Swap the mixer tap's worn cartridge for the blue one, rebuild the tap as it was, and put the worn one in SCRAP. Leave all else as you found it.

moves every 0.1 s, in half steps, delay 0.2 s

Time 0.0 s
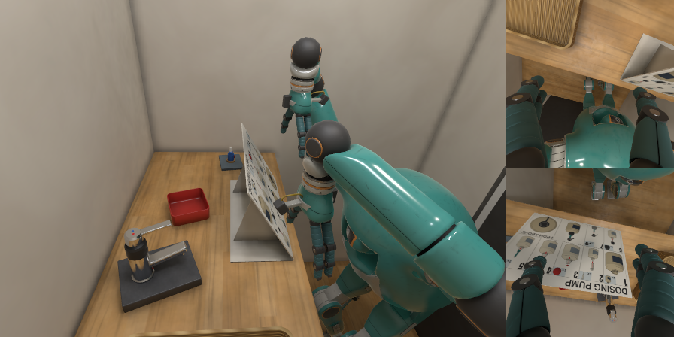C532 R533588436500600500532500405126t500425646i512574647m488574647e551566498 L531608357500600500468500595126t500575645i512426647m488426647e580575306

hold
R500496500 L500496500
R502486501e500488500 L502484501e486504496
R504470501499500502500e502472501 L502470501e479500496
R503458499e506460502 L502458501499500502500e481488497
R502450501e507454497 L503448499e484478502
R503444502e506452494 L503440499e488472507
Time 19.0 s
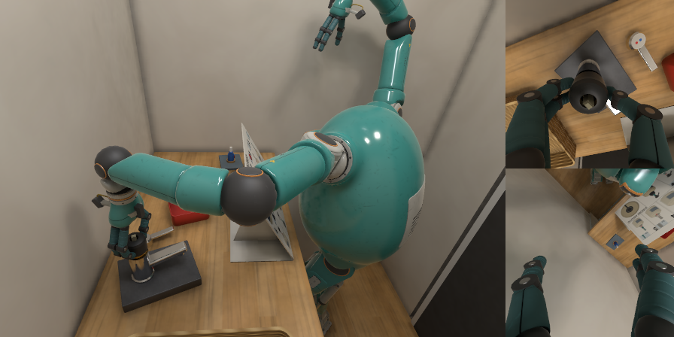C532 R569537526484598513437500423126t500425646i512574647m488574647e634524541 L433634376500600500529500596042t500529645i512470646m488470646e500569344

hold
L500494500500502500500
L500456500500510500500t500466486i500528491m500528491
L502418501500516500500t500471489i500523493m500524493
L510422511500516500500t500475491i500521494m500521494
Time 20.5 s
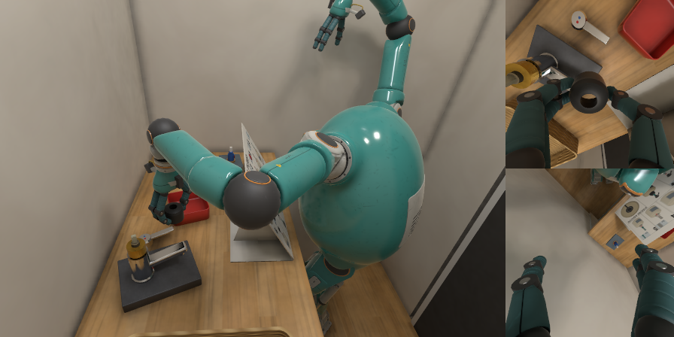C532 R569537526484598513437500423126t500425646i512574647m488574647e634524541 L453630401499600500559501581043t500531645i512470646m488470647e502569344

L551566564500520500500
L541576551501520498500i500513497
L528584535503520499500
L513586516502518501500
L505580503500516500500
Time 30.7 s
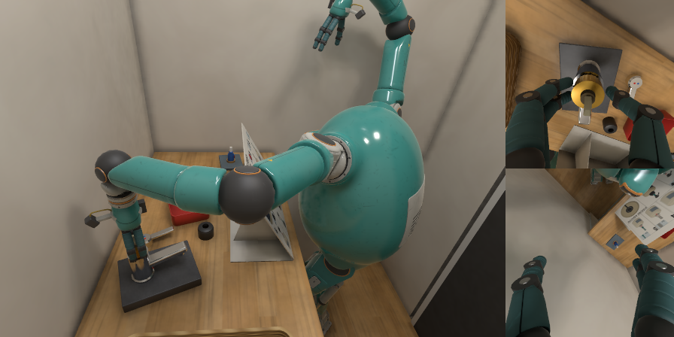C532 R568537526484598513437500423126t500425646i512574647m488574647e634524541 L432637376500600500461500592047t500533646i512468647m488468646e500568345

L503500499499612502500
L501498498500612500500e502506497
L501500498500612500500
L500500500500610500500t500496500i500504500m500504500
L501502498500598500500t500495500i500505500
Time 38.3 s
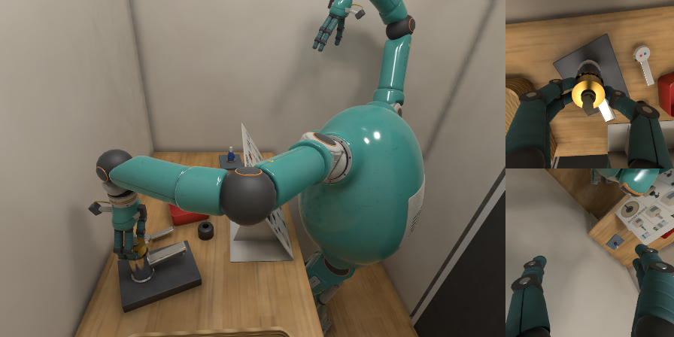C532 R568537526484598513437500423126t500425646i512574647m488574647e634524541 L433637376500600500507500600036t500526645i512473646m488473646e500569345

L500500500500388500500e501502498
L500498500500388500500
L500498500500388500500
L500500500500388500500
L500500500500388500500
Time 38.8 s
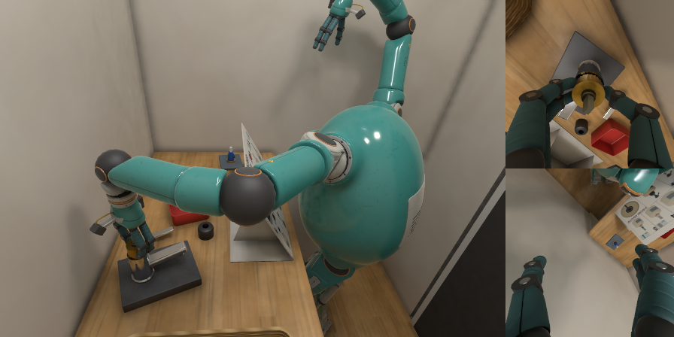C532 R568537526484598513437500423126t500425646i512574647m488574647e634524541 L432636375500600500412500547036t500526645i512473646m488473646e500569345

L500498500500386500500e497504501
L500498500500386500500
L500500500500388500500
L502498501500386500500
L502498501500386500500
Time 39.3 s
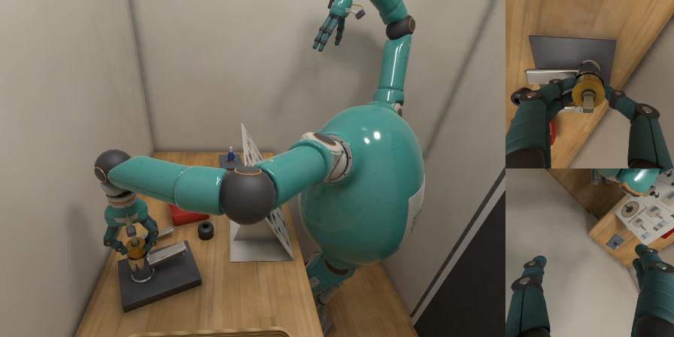C532 R568537526484598513437500423126t500425646i512574647m488574647e634524541 L432636375500600500410500457036t500526645i512473646m488473646e500568345

L502500501500388500500e501504498
L502500501500396500500t500492498i500507499m500506499
L500498500502408501500t500499500i500500501m500500501
L500500500500460500500t500501500i500498500m500498500
L499500502500538500500t500502500i500497500m500497500
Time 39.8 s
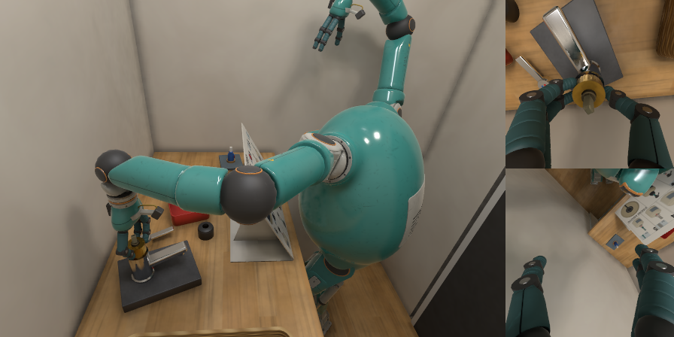C532 R568537526484598513437500423126t500425646i512574647m488574647e634524541 L433636375500600500491500400036t500527645i512474646m488473646e500568345

L499500502500592500500t500503499i500496499m500496499
L498500499500610500500e498506499
L498500499500612500500t500502500i500498500m500499500
L497500501500614500500
L499502502499614502500m500499500
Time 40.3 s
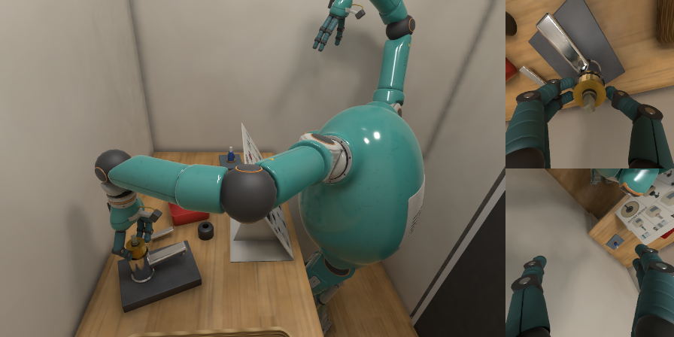C532 R568537526484598513437500423126t500425646i512574647m488574647e634524541 L433636375500600500466500406044t500531645i512469646m488469646e500568345

L499500502499612502500t500501500m500499500
L500500500500612500500e501506498
L500500500500612500500
L500500500500612500500
L501498503500612500500
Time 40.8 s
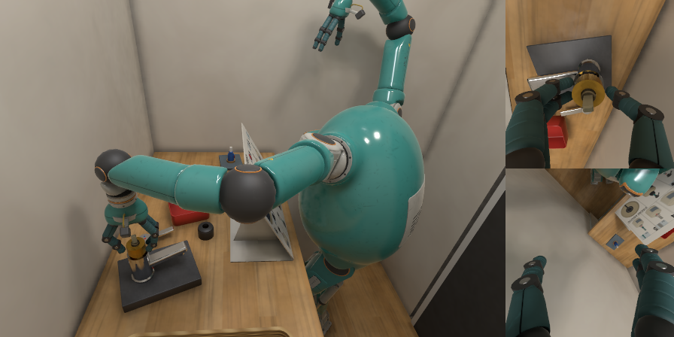C532 R568537527484598513437500423126t500425646i512574647m488574647e634524541 L432636375500600500402500482047t500533645i512468646m488468646e500568345

L501500503500612500500e501504498
L502500501499612502500
L500500500499612502500
L502500501500612500500
L502500501500612500500i500499500e498506499
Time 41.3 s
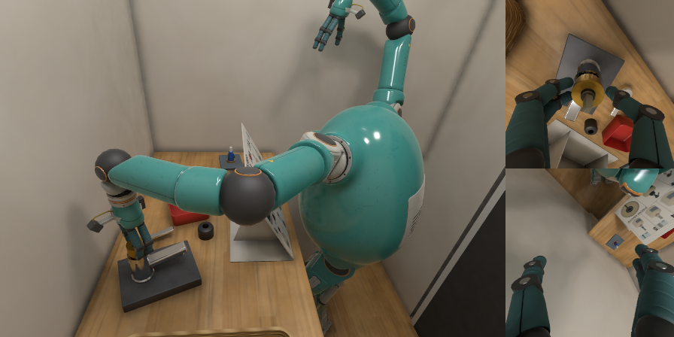C532 R568537526484598513437500423126t500425646i512574647m488574647e634524541 L432636376500600500427500568047t500533645i512468646m488468646e500569345

L500500500500612500500
L501500498500612500500
L503500499500614500500
L503500499500612500500e502506497
L501500498500612500500
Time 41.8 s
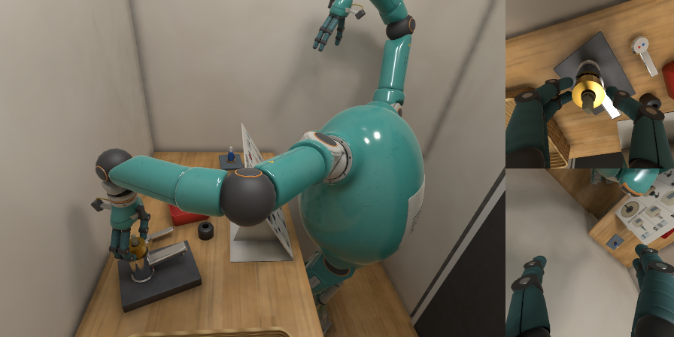C532 R568537526484598513437500423126t500425646i512574647m488574647e634524541 L433636376500600500532500595047t500533645i512468646m488468646e500569345

L501500498500606500500t500495500i500505500m500504500
L501502498500592500500
L500500500500564500500m500504500
L500498500500530500500t500496500i500505500m500504500
Lt500501500m500504500
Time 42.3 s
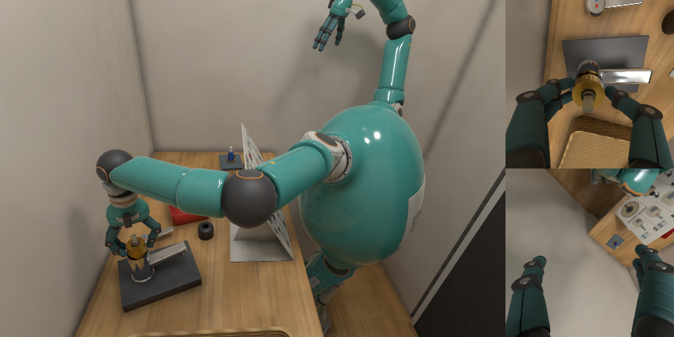C532 R568537526484598513437500423126t500425646i512574647m488574647e634524541 L433636375500600500596500527042t500530645i512471646m488471646e501569344

L500500500t500497500i500502500m500502500
Lt500490497i500506498m500506498
L502500501500476500500t500484495i500511497m500510497
L501500503500432500500t500484495i500512497m500511497e501506498
L499500502500398500500t500484495i500513497m500512497
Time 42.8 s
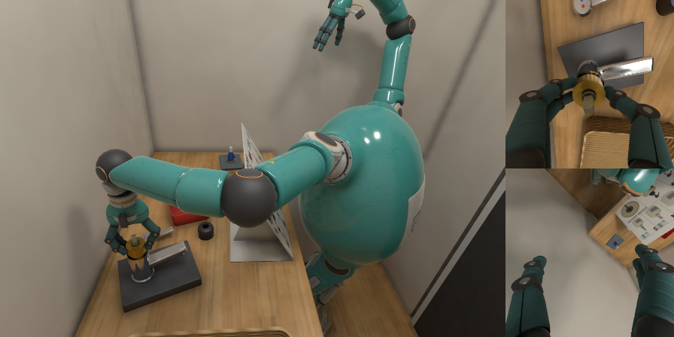C532 R568537526484598513437500423126t500425646i512574647m488574647e634524541 L433636375500600500599500516037t500527645i512473646m488473646e501569344

L499498502500388500500m500513497
L499498502500388500500
L499498502500386500500
L499498502501386498500e500502500
L499498502502388501500
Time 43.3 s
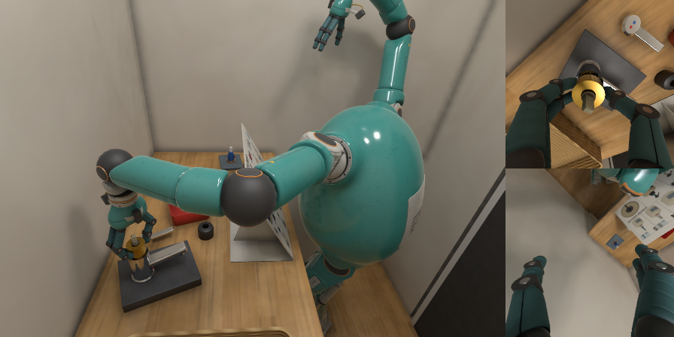C532 R568537526484598513437500423126t500425646i512574647m488574647e634524541 L433636376500600500556500583036t500526645i512473646m488473646e500569345

L500498500500388500500
L500498500500386500500
L500498500501386498500e497502501
L500498500500388500500
L500498500500388500500
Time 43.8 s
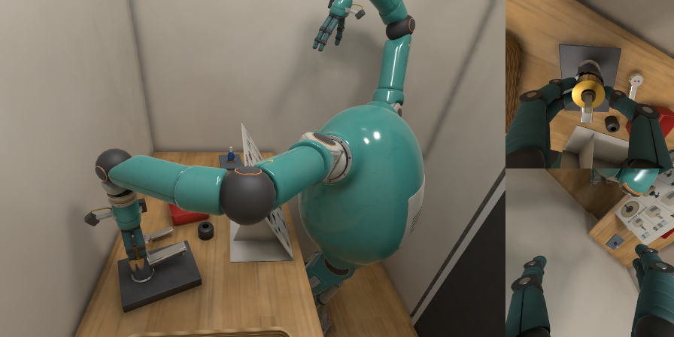C532 R568537526484598513437500423126t500425646i512574647m488574647e634524541 L432636376500600500447500585036t500526645i512473646m488473646e500568345

L500498500500388500500
L500498500500388500500
L500498500500386500500e501504498
L500498500500388500500
L500498500500388500500
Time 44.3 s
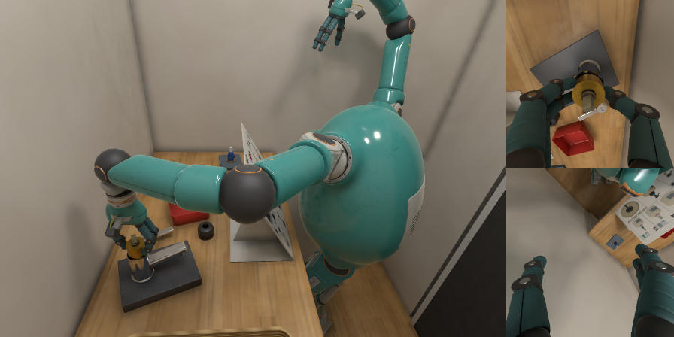C532 R568537526484598513437500423126t500425646i512574647m488574647e634524541 L432636375500600499400500497036t500526645i512474646m488473646e500568345

L500498500500388500500
L502498501500386500500
L502498501500386500500e504504498
L502498501500386500500
L502498501500388500500
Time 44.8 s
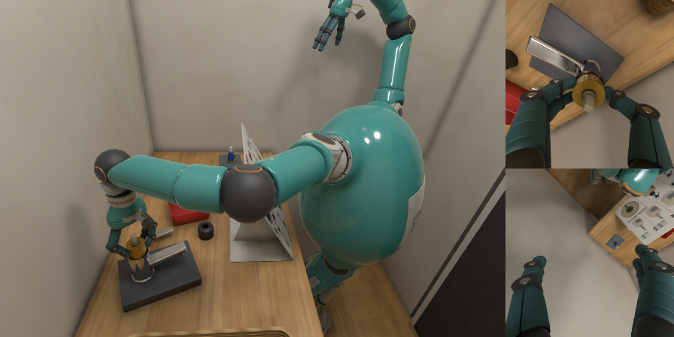C532 R568537526484598513437500423126t500425646i512574647m488574647e634524541 L433636375500600500443500418036t500527645i512474646m488473646e500567345

L502498501500386500500
L502498501500394500500
L500498500500410500500e498504499
L500496500500436500500
L500490500500470500500
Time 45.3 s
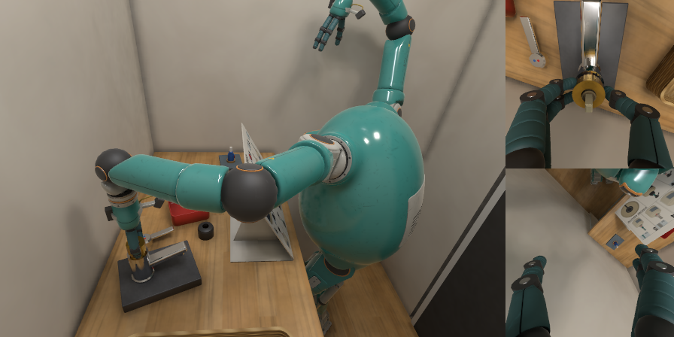C532 R569537526484598513437500423126t500425646i512574647m488574647e634524541 L433636375500600500548500413036t500527645i512474646m488474646e501567345

L500492500
hold
hold
L501476498500510500500
L503450499500520500500
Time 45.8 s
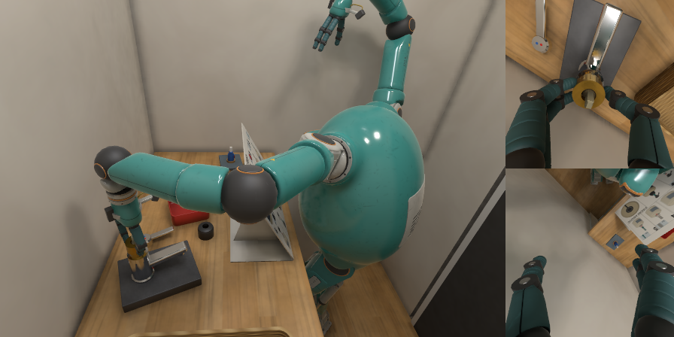C532 R568537527484598513437500423126t500425646i512574647m488574647e634524541 L433634375500600500566500424036t500527645i512474646m488474646e501568345

L502432501500528500500
L498428506500532500500
L491446528500534500500
L484476554500534500500
L477508578500538500500
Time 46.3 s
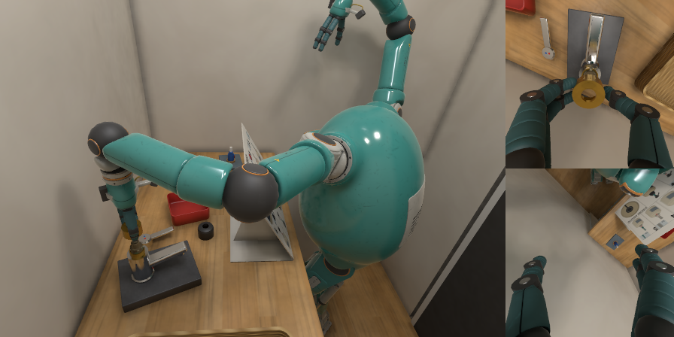C532 R569537526484598513437500423126t500425646i512574647m488574647e634524541 L433620376500600500547500412036t500527645i512474646m488473646e501567345

L475534593500544500500
L473554597500548500500
L475562593500550500500
L474566591500550500500
L474568591502548501500e450502565
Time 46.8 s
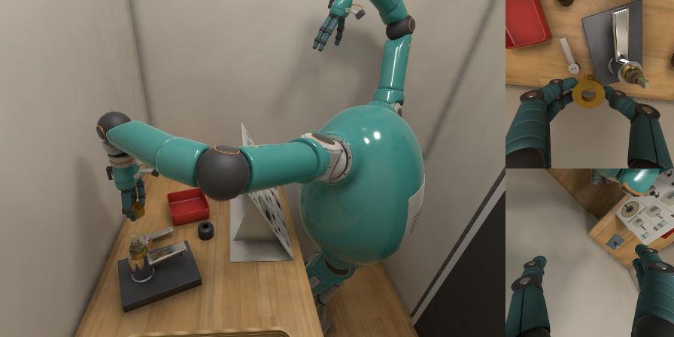C532 R568537527484598513437500423126t500425646i512574647m488574647e634524541 L427625396500600500514500401036t500527645i512474646m488473646e489565355

L476568587502548501500e451504568
L476568587502550501500
L477578578499548502500
L480584568501546503500
L489586543502544501500
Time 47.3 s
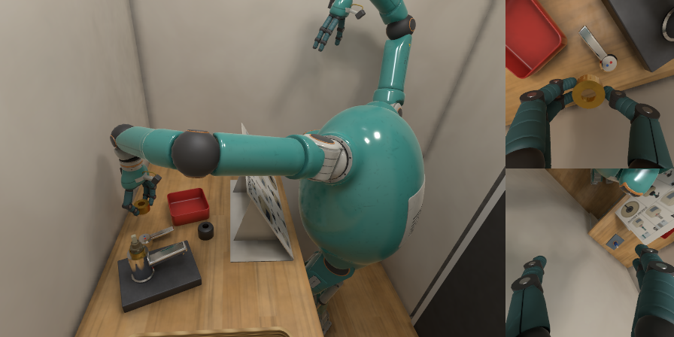C532 R568537526484598513437500423126t500425646i512574647m488574647e634524541 L420646422501600500463500407036t500527645i512474646m488473646e475566373

L495582518500538500500
L499562504500524500500
L499540502502510501500t500488497i500510498m500509498
L500522500t500496499i500503499m500503499
L500510500t500501500i500499500m500499500
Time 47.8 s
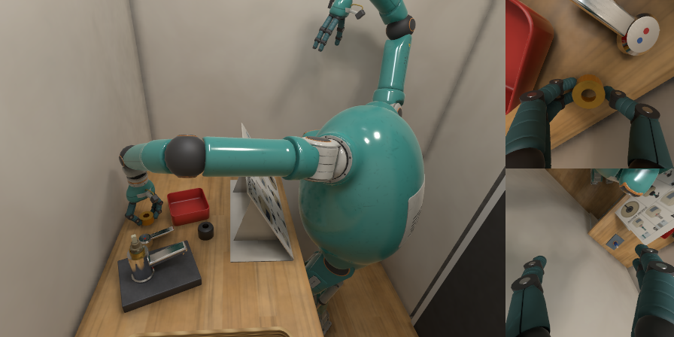C532 R568537526484598513437500423126t500425646i512574647m488574647e634524541 L417665430501600499436500423036t500527645i512474646m488473646e467575385

L500504500t500502500i500498500m500498500
Lt500503500i500497500m500497500
Lt500504500i500496500m500496500
Lt500507500i500492500m500494500
Lt500508500i500491500m500494500
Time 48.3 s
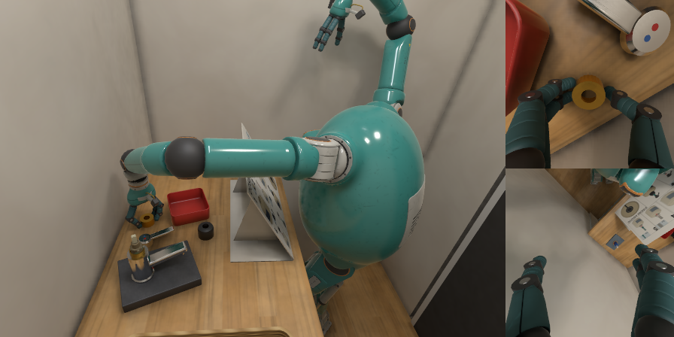C532 R569537527484598513437500423126t500425646i512574647m488574647e634524541 L417668430500600500436500423040t500529645i512472646m488471646e467576385

Lt500507500i500491500m500494500
L500494500500502500500t500503500
L500470500500508500500t500500501m500496501
L502442497500516500500i500501500m500500501
L506426483500520500500t500499500i500503500m500502500
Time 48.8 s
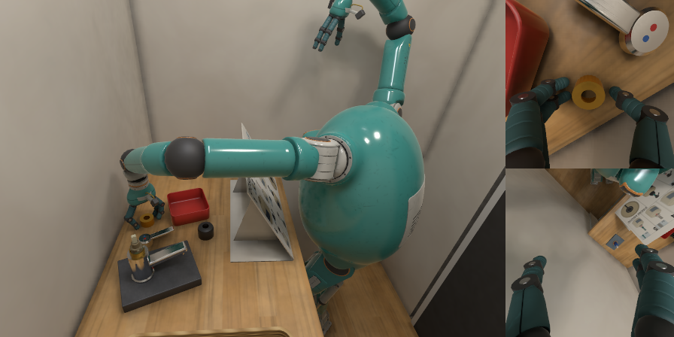C532 R568537527484598513437500423126t500425646i512574647m488574647e634524541 L417667430500600500435500424058t500538645i512462646m488464646e467576385

L510424463499522502500t500495500i500505501m500505500
L514426445500526500500t500488500i500512501m500512500
L519430431500528500500t500488500i500512500m500512500
L521432423500528500500t500496500i500508500m500507500
L521432423498526499500t500494499i500505499m500504499
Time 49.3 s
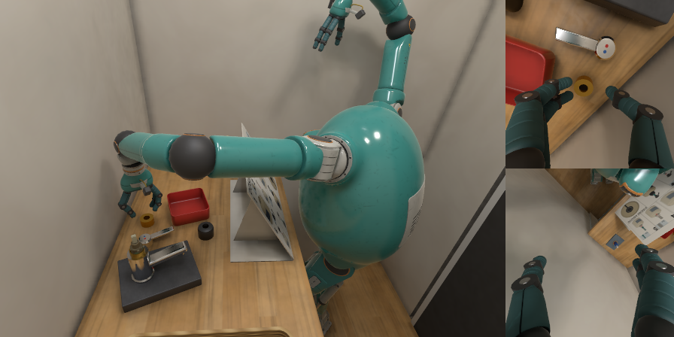C532 R568537527484598513437500423126t500425646i512574647m488574647e634524541 L420647421500600500420500439043t500530646i512469647m488470647e473569375

L521434423498526499500t500497500i500504500m500504500
L521436423498528499500t500495499i500504499m500504499
L524438420500528500500t500490497i500508498m500509498
L523442417500526500500t500497500i500502500m500502500
L525454411498528499500t500502501i500499501m500499501
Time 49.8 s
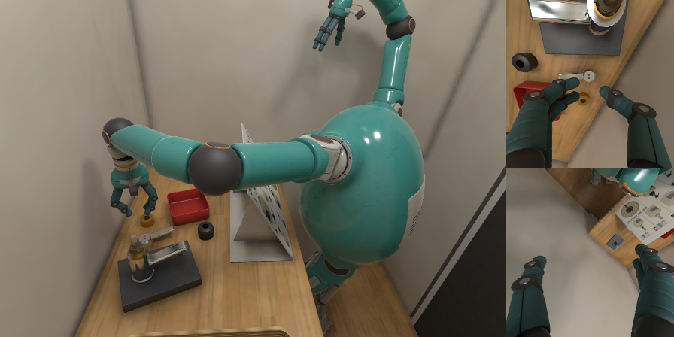C532 R568537527484598513437500423126t500425646i512574647m488574647e634524541 L426629400500600500408500462027t500522645i512478646m488478646e485565358

L525470411498526499500e546510458
L523484422500522500500
L516496439500518500500
L510500466
hold
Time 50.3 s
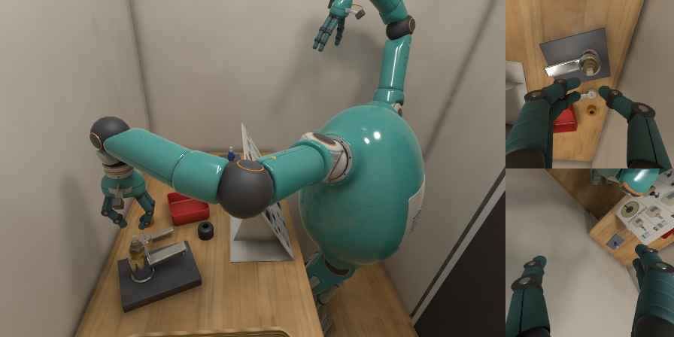C532 R568537526484598513437500423126t500425646i512574647m488574647e634524541 L432620378499600500401499484026t500522645i512478647m488479647e499566346

L500500500
hold
L497506501
L494530498
L491552496t500495500i500505500m500505500
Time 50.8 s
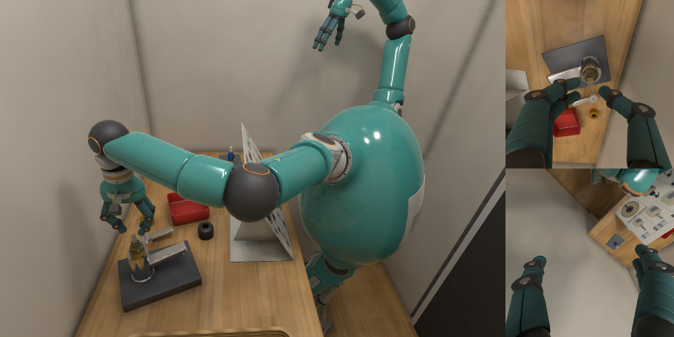C532 R568537527484598513437500423126t500425646i512574647m488574647e634524541 L433620375500600500401500486026t500522645i512478647m488479647e501567345

L492558497
L497546501t500495500i500505500m500505500
L499526502t500495500i500506500m500505500
L500508500t500495500i500505500m500505500
Lt500495500i500506500m500505500
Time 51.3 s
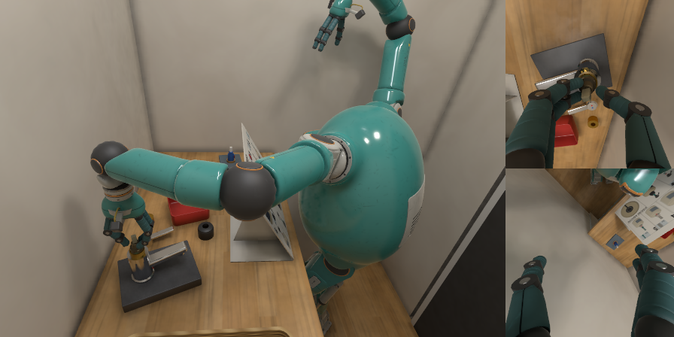C532 R568537526484598513437500423126t500425646i512574647m488574647e634524541 L432632375500600500401500486017t500517645i512483647m488483647e500566345

Lt500498500i500500499m500500499
Lt500489495i500509496m500509496
Lt500480489i500517492m500517492
L498498499t500474485i500523490m500522490
L498490499
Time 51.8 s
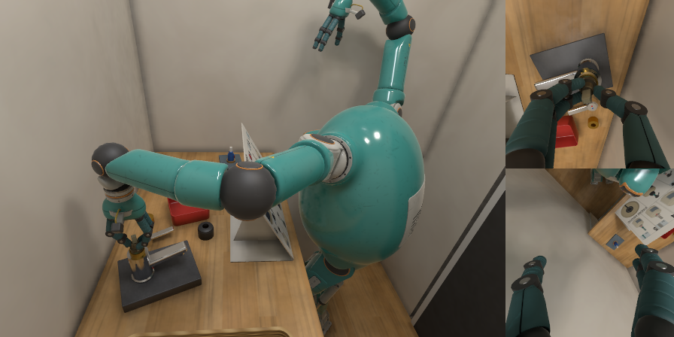C532 R568537527484598513437500423126t500425646i512574647m488574647e634524541 L432632375500600500401500486010t500513645i512485646m488486646e500566346

L500484500
L500476500
L499466502
L501452503
L502448508
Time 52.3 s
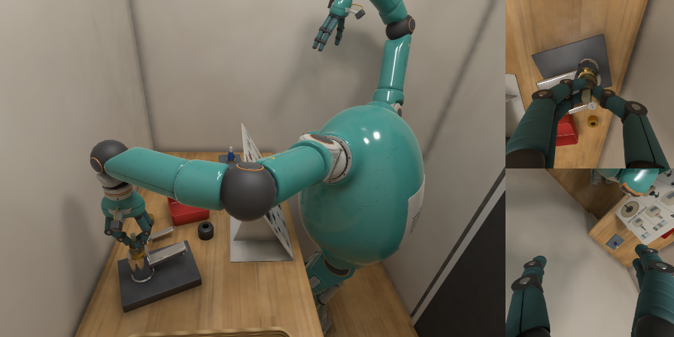C532 R568537526484598513437500423126t500425646i512574647m488574647e634524541 L432630375500600500401500486007t500511644i512487646m488488646e500566345

L508456532500502500500
L516482560499506497500
L521510585498518499500
L524528599500528500500
L527532606500534500500
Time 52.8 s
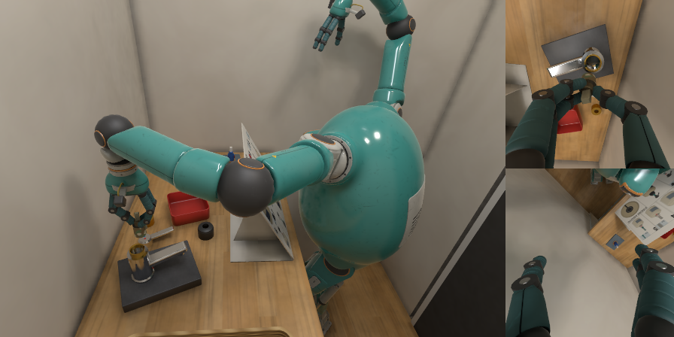C532 R568537526484598513437500423126t500425646i512574647m488574647e634524541 L434621384500600500401500490007t500511644i512487646m488488646e499565346

L528530607501534498500
L527530606501534498500
L527532606500534500500
L527530606502534501500
Re500500500 L527530606502534501500e455492559
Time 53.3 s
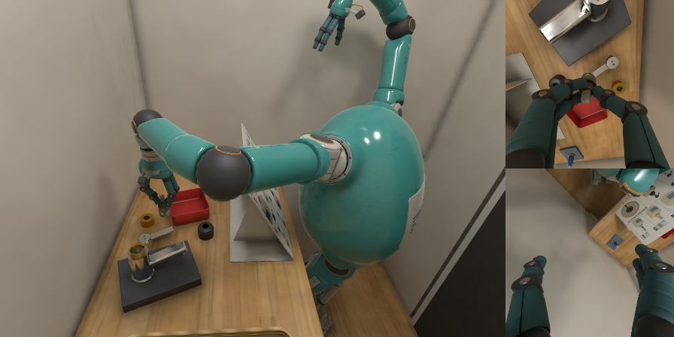C532 R568537526484598513437500423126t500425646i512574647m488574647e634524541 L440628410500600499402500518007t500511644i512487646m488488646e490564354

L526530603500534500500
L524526602500534500500
L523526586501528498500
L516520568503522499500
L510510535
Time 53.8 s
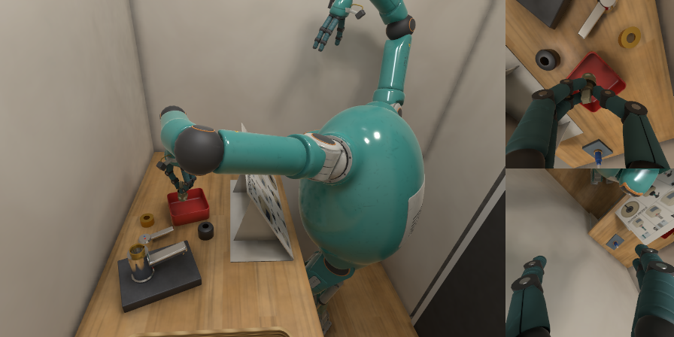C532 R568537527484598513437500423126t500425646i512574647m488574647e634524541 L448637440500600499414500550007t500511644i512487646m488488646e477563371

hold
L500500500500500500500
hold
hold
L496522499t500478488i500519491m500518492
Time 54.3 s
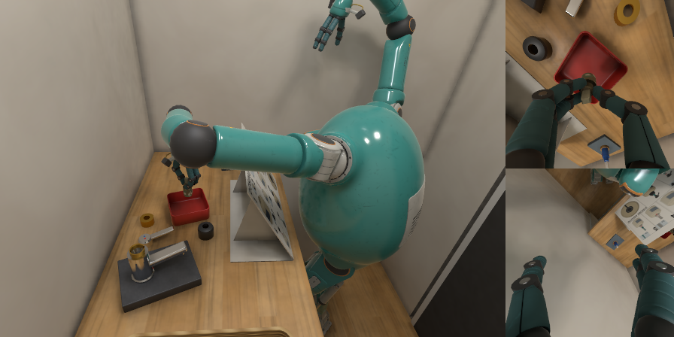C532 R569537526484598513437500423126t500425646i512574647m488574647e634524541 L449639447500600500417500556007t500511644i512487646m488488646e473564378

L493546500t500482491i500515493m500514494
L494562501t500485493i500513495m500512496
L497564501t500487494i500511495m500510496e489514517
L500554500t500489495i500510496m500509497
L500540500t500490496i500509497
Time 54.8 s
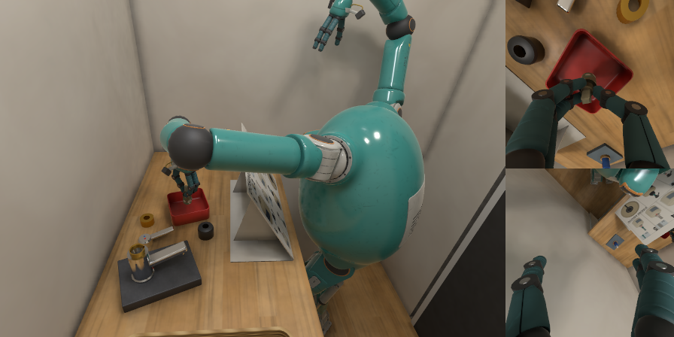C532 R568537526484598513437500423126t500425646i512574647m488574647e634524541 L448648447500600500417500556007t500512644i512487646m488487646e471567380

L500530500t500491496m500508497
L500522500t500493497i500507498m500506498
Lt500497499i500502499m500502499
L501502498t500500499i500499500m500499500
Lt500501500i500497500m500497500
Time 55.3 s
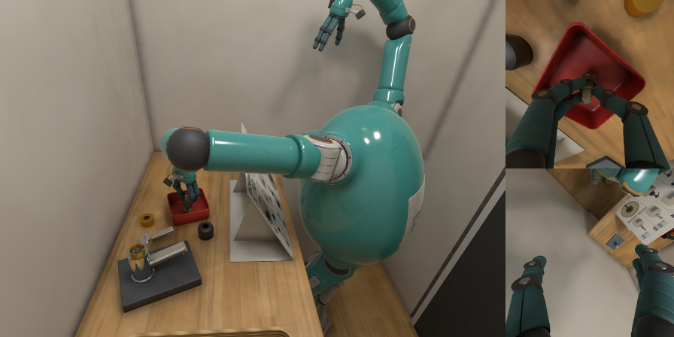C532 R569537526484598513437500423126t500425646i512574647m488574647e634524541 L448658447500600500417500556009t500513645i512487646m488487646e469569382

Lt500503499i500496500m500496500
Lt500504500i500495500m500495500
Lt500513501i500486501m500486501
Li500484501m500484501
L500502500i500485501m500485501
